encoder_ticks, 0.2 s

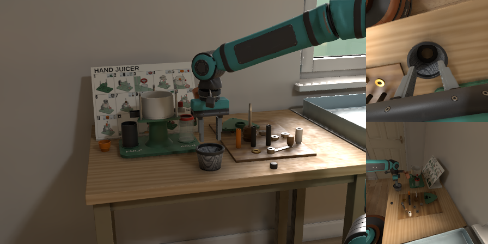R joints -41 -8 118 0 70 45, 435 324 102, 0 0 -100, 8 100 0, 43. Camera -672 712 505, 92 -25 -29, -27 -96 -3
1582,1958,3393,2047,2841,2566,43

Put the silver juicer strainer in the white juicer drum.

1582,1958,3395,2048,2839,2565,43
